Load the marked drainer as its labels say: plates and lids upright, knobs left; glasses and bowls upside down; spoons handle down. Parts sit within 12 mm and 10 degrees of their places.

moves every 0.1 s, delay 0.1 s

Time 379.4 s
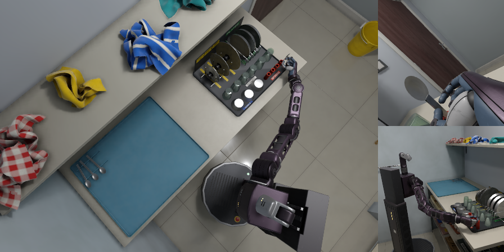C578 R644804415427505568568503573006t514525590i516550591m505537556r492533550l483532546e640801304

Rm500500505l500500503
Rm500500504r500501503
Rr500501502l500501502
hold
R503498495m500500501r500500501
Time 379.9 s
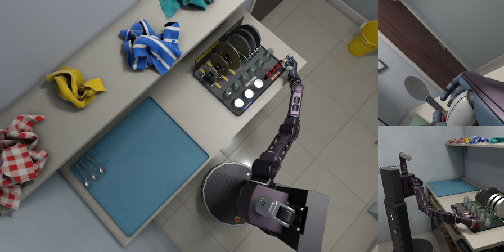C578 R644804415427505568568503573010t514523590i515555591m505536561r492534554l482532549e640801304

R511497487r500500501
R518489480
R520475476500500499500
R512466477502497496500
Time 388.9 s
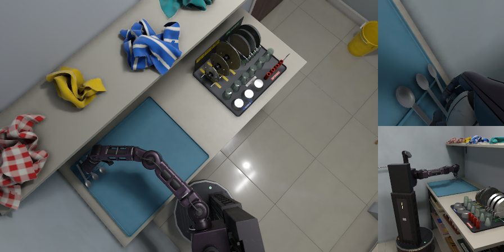C578 R373810259481597516436500423010t514523590i515555591m505536562r492534555l482533550e460766264

hold
R501509499
R501518499
R501526499
R500527499
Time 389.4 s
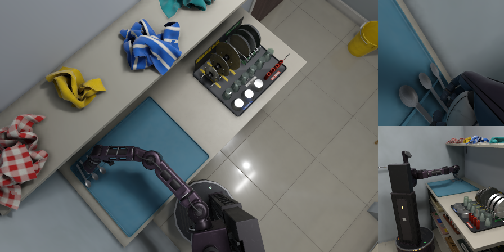C578 R373814259481597516436500423010t514523590i515555591m505536562r492534555l482533550e460768264

R501523499
R501517499
R501509499
hold
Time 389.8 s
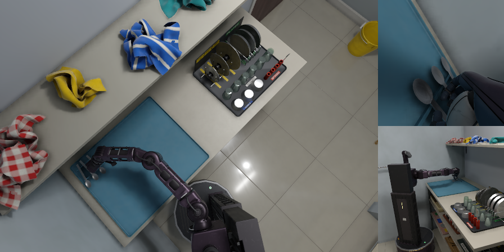C578 R373823259481597516436500423010t514523590i515555591m505536562r492534555l482533550e460772263

hold
R502500499500499500500t500505500i500496501
hold
R502500499500500500500i500496500
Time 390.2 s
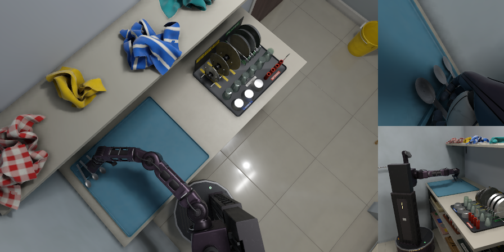C578 R373824259481597515436500423007t514525590i515554592m505536562r492534555l482533550e459773263

Ri501495500
Ri501495500
R501500500t501501500i501495500
Rt500496500i500495500
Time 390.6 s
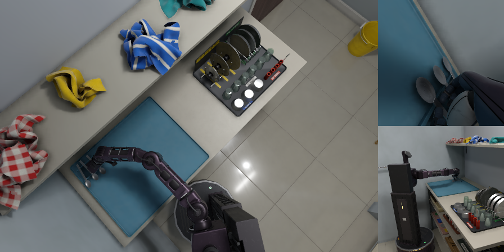C578 R373824259481597515436499423002t514528590i515549592m505536562r492534555l482533550e460772263

Rt501499500i500499500
Rt500503499i500498499m500500499r500500499l500500499
Rt501505498i501498498m500500497r500500497l500500498
Ri501497498
Rt501504498i501496498m500500497l501500498
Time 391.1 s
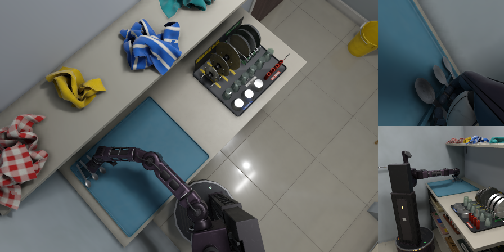C578 R373824259481597515436500423002t514527590i515547591m505536562r492534555l482533549e459773263

Rt500504499m500500497r500500498l501500498
Ri500496499r500500498
Rm500500497r500500498l500500498
hold
Rm500500498r500500498l501499499
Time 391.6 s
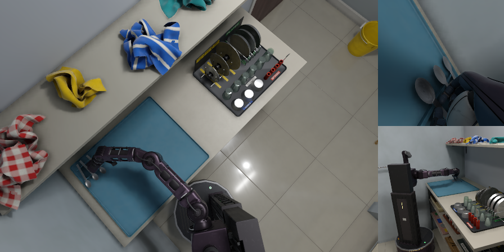C578 R373824259481597515436500423001t514528590i515547591m505536556r492534551l482533546e459773263

Ri501497498
hold
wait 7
R501490499
R502478500500501500500e503488504
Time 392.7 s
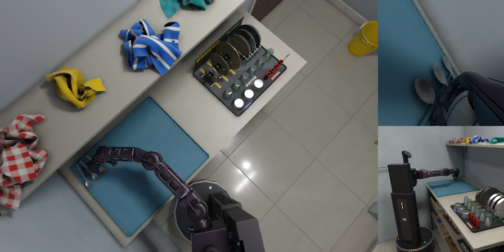C578 R373824259481597515436500423001t514528590i516548591m505536555r492534549l483532545e459772263

R507464503498503501500e511482509
R514457507496504503500
R525455514494507505500
R532458519492510506500
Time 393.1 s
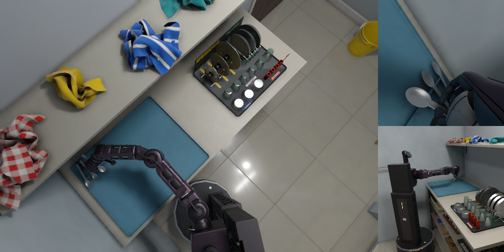C578 R376812261480597514434497425001t514528591i516548591m505536555r492534549l483532545e464767267

R538461523490512506500t501504498
R539463524490513506500
R539464524490513507500
R539464524489513508500
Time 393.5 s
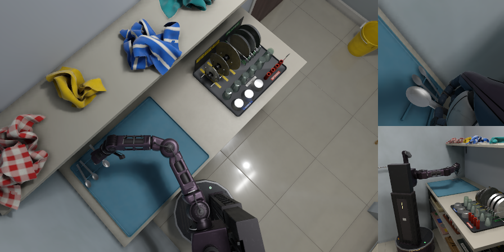C578 R387798268474596506425484436001t515528591i516548591m505536555r492534549l483532545e482766278

R539465524489513507500
R539466525488513507500
R538468525488514507500e538516504
R537470525488514508500e535516503
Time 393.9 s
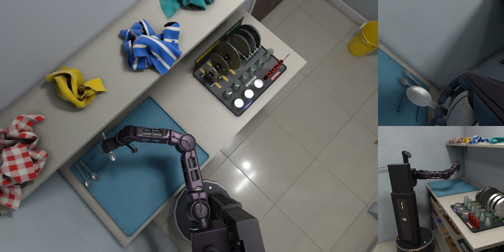C578 R404782279464593497417466457001t515528591i516548591m505536555r492534549l483532545e501770284

R536473525489513508500e532515501
R536474525489513508500e531514499
R535476525489514508500
R533478525489514508500
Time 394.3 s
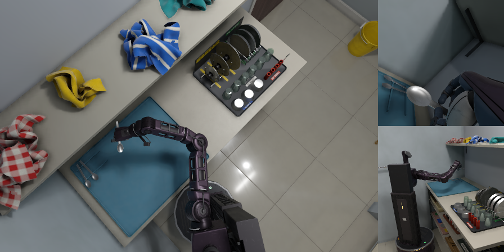C578 R417772289454588491415453477001t515528591i516548591m505536555r492534549l483532545e514776285

R532481524489514508500
R532483524489514508500
R531485525489514508500
R530487525489513508500
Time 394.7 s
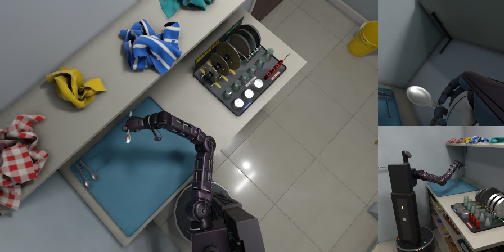C578 R430764299442580488419442501001t515528591i516548591m505536555r492534549l483532545e525781283

R529490524489513509500
R528493524490514509500
R527495524490514509500e515514493
R527496525490514509500
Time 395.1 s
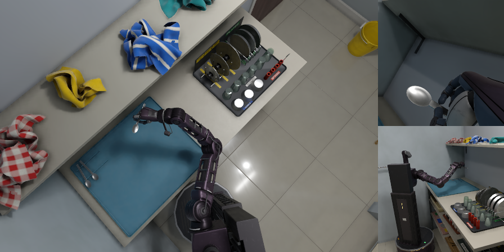C578 R442759310430571488429435526001t515528590i516548591m505536555r492534549l483532545e533785280

R526499526490514510500
R525501525491514510500
R523503523492513509500
R520504520493511508500
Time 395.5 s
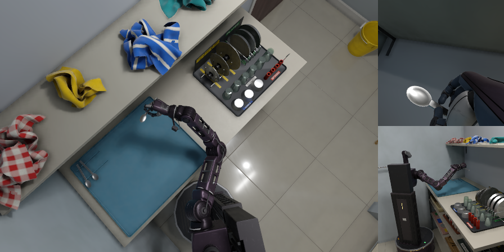C578 R453757321420559493445431548001t515528590i516548591m505536555r492534549l483532545e539790277

R514504516495509506500
R509503511496506504500
R505501505498503502500
hold
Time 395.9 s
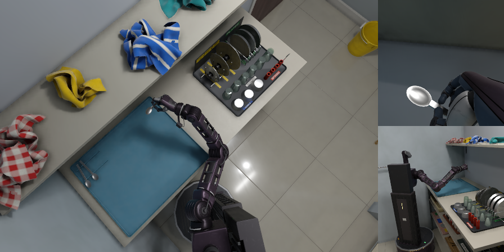C578 R460759329414550500461432561001t515528590i516548591m505536555r492534549l483532545e542793275

hold
hold
hold
R498499498
R497499498
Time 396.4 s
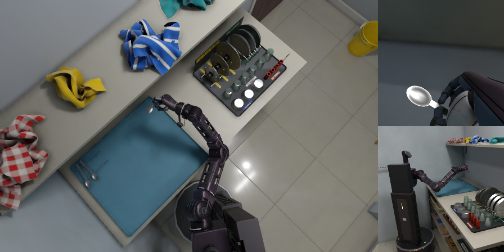C578 R461759330413550501462432562001t515528590i516548591m505536555r492534549l483532545e542794275

hold
R498500498
hold
hold
hold
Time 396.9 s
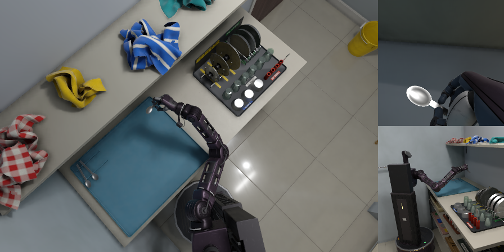C578 R460759330413550501461432562001t515528590i516548591m505536555r492534549l483532545e542794275

B498498497
B493494487
B484487473
B475479458
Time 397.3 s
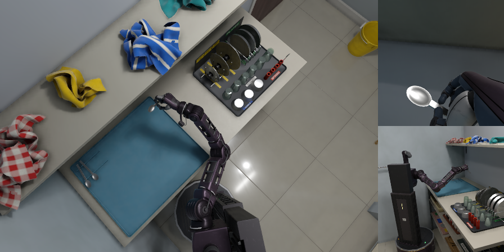C578 R463759331413550502462432563001t515528590i516548591m505536555r492534549l483532545e545794276

B468474446
B463470436
B459468431
B458467430
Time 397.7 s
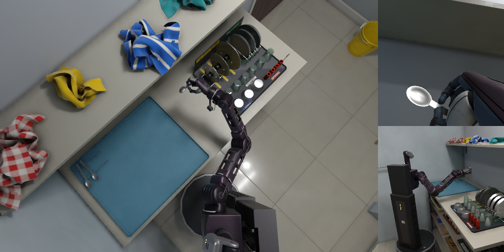C578 R507759358415550518474432569001t515528590i516548591m505536555r492534549l483532545e572794286

B459468431
B463470436
B468474444
B474479455
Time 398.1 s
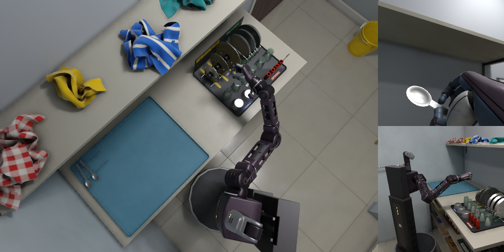C578 R562759376420550535489432572001t515528590i516548591m505536555r492534549l483532545e611794293

B482486469
B491492484
hold
hold
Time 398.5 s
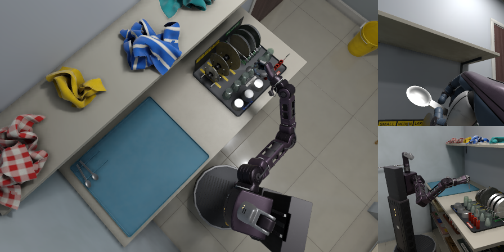C578 R584759380423549541495432573001t515528590i516548591m505536555r492534549l483532545e630793293

R498499500500501500500
hold
hold
R499500499
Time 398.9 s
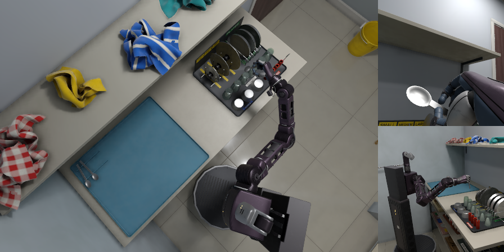C578 R583759380423549541495432573001t515528590i516548591m505536555r492534549l483532545e630793293

hold
hold
hold
R506502502500503502500
R514505505499506505500
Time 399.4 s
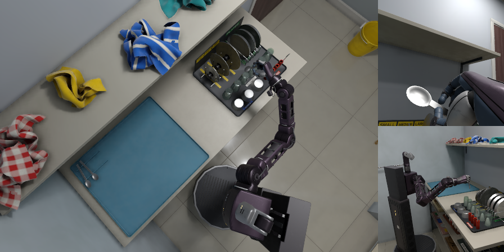C578 R583759380424549541495432573001t515528590i516548591m505536555r492534549l483532545e630794293

R523508508499509509500
R528511511499511512500
R532514514499513513500
R534518516499514514500
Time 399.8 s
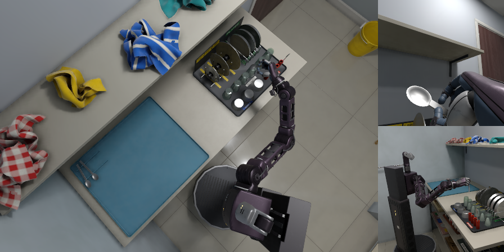C578 R591762383423542549511433574001t515528590i516548591m505536555r492534549l483532545e630797290

R535521517499514514500
R536523518499514514500
R536525519499514514500
R536528520500514514500
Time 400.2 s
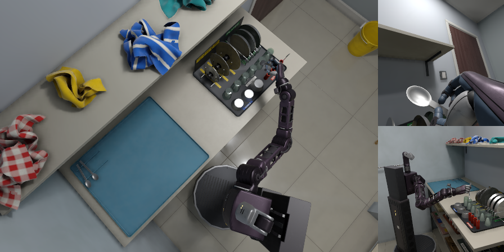C578 R606769391427528563537439570001t515528590i516548591m505536555r492534549l483532545e628804288

R534528520500513513500
R530525518500511511500
R523520514500508509500
R516514509500506506500
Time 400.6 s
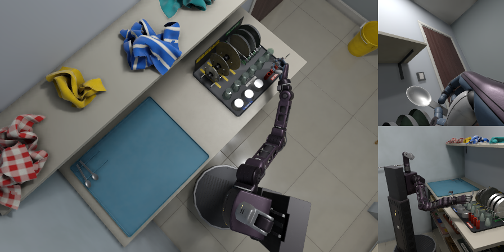C578 R620780399435515575559448562001t515528590i516548591m505536555r492534549l483532545e622809291

R508507504
R502501501
R499499500500501500500
hold
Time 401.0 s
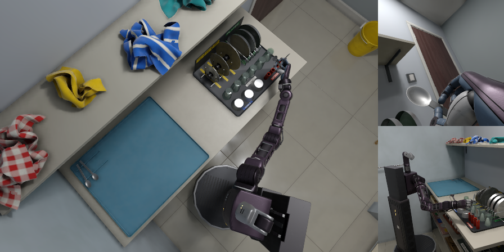C578 R625784402438512578565452559001t515528590i516548591m505536555r492534549l483532545e619810294

R498499499
hold
hold
hold
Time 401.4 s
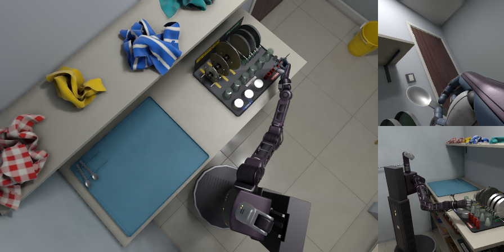C578 R625784403439512578566452558001t515528590i516548591m505536555r492534549l483532545e619810294

R499500500503498502500
R501501501506496504500
R501502502509494506500
R502503502511492508500
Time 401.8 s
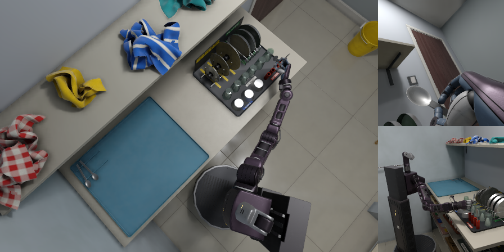C578 R626784403437507577565452558001t515528590i516548591m505536555r492534549l483532545e615811296

R502503502512492508500
R501503501510494507500
R499506500507496504500
R499509499503498502500
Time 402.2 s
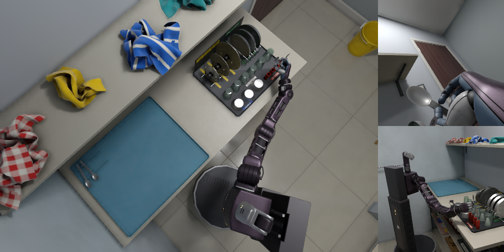C578 R627785404429487569565450557001t515528590i516548591m505536555r492534549l483532545e608808304

R498509499
R498507499
R498504498498500501500
R499501499496500504500
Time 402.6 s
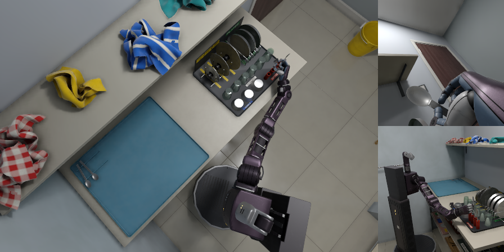C578 R626789404429486568565450557001t515528590i516548591m505536555r492534549l483532545e607806306

R502499500494500507500e506504494
R506498502491500509500
R510498504488500511500
R512497504487500513500
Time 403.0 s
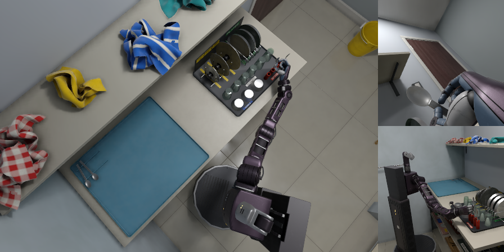C578 R628789405430485569568460561001t515528590i516548591m505536555r492534549l483532545e609808303

R513500503487501512500
R514504501487501510500
R513509501487501509500
R511513502488501507500
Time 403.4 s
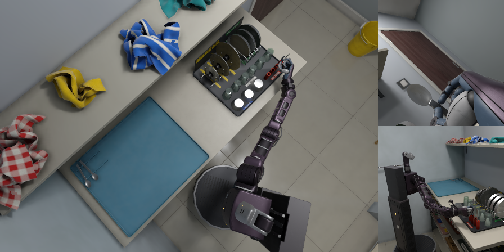C578 R634790406432487572573483566001t515528590i516548591m505536555r492534549l483532545e615806301

R507517502490500505500
R502519503493500502500
R499519502495500500500
R498517501497500499500
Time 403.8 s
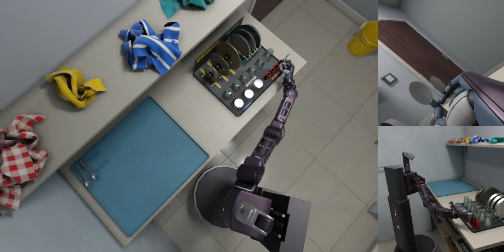C578 R637798408433493574574499567001t515528590i516548591m505536555r492534549l483532545e618802301

R498510499
hold
R498500498
hold
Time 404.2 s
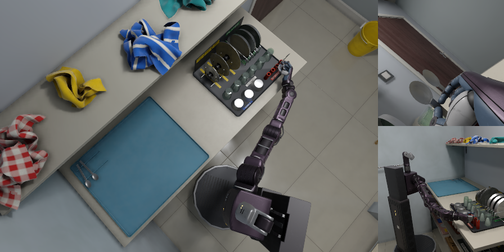C578 R637801408433495574574499567001t515528590i516548591m505536555r492534549l483532545e616802302

hold
Rt500502499i500498499
Rt499500500i500499500
Rt500498500i500502500
Rt500495500i500505500
Rt500495500i499507500m500500502r500500501l500500501
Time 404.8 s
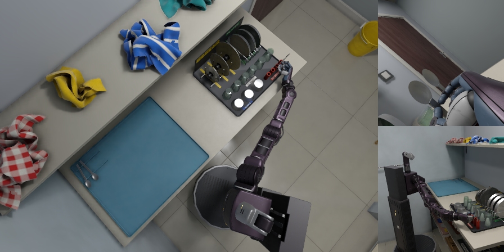C578 R637802408433495574574499567002t515528591i516548591m505536555r492534549l483532545e616802302

Rt500497500i499506500m500500504r500500502
Rm500500505r499501504l499501503
Rt499500500m500500505r500500504l500500503
Rl500500502
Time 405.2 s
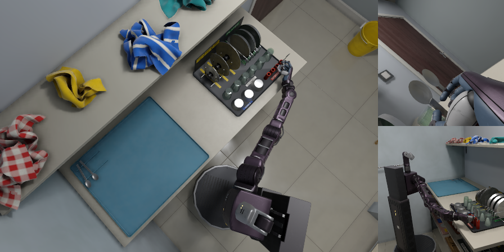C578 R637802408433495574574499567009t515523590i515555591m505536558r492534551l482532546e616802302

Rm500500502r500500502l500500501
R502499494l500500501
R509499486r500500501
R516491479m500500501r500500501l500500501
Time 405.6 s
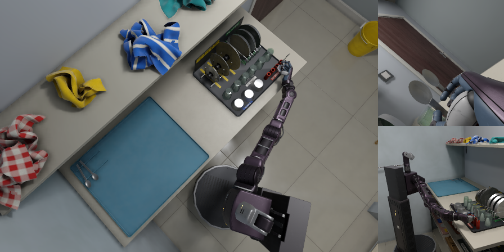C578 R638802408433495574574499567009t514524590i515555591m505536562r492534554l482532549e617803301

R519477474500500499500
R511468475501498496500
R496467479504495490500
R483472484506492486500
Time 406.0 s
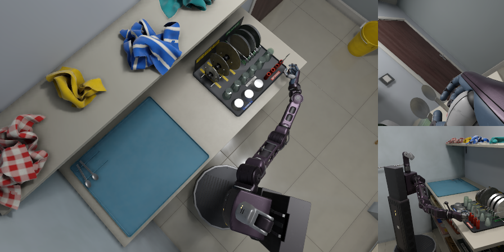C578 R644795399432496574574498567009t514524590i515555591m505536562r492534555l482532550e625804292

R476477486507490484500
R474480486507489484500
R472480487507489484500
R471481487507489484500
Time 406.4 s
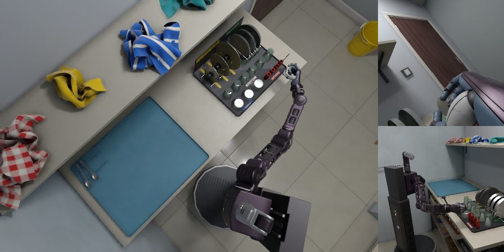C578 R637785393424505565562477575009t514524590i515555591m505536563r492534555l482532550e628805288

R471483487506489484500
R470484486506489484500
R469485486507489484500
R467485487507489484500
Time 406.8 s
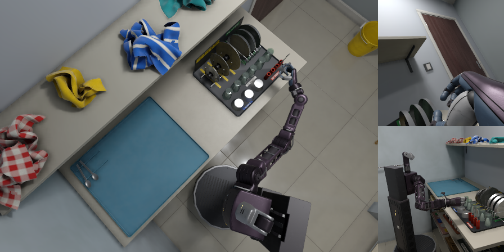C578 R625779388418518554544459580009t514524590i515555591m505536563r492534555l482532550e629804287

R466486487507489484500
R465488487507489484500
R465489487507488485500
R463490487507488485500e502493503
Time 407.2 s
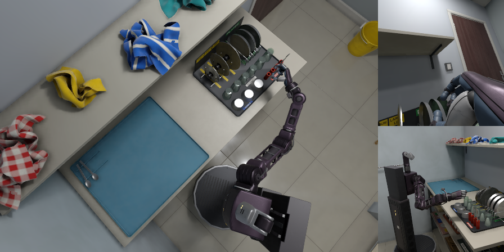C578 R612774382416531544521444580009t514524590i515555591m505536563r492534555l482532550e630804287

R462491488507489485500
R461493488507489484500
R460494488507488484500
R458495488507488485500
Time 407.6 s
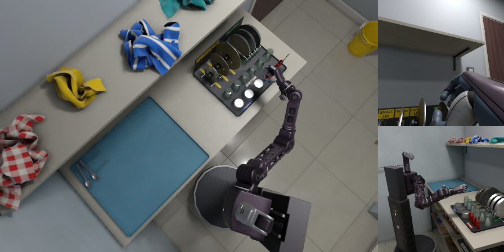C578 R600772378417543536499435576009t514524590i515555591m505536563r492534555l482532550e630801288

R457496488506488485500
R455497488507488485500
R454498489507488485500
R453500489507488485500
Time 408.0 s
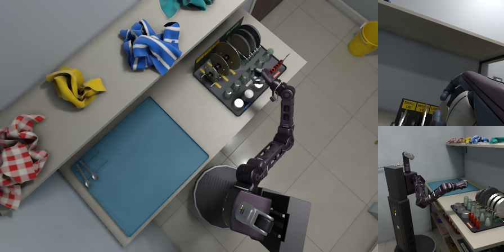C578 R582770372424559527470431566009t514524590i515555591m505536563r492534555l482532550e629798291

R453502489507488485500
R451503489507487486500
R450504490507487486500
R448505490507487486500
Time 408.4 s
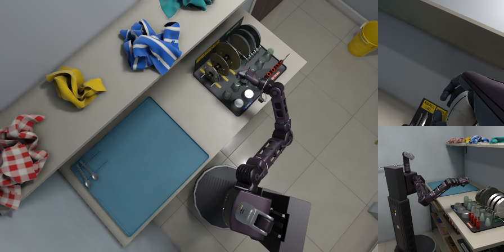C578 R563771368433571521446434552009t514524590i515555591m505536563r492534555l482532550e627793297

R448507491506488486500
R447508490506487486500
R446509491507487486500
R445510491507487486500
